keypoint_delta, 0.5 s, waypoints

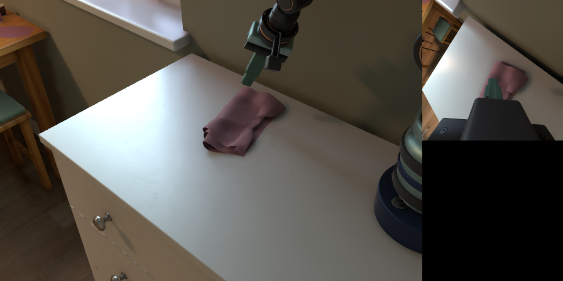R 49 540 862, -31 88 35, 92 37 -12, 0. Camera 1573, -3 63 78, 100 5 0

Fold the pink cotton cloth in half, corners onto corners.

R505530530513498517499502495
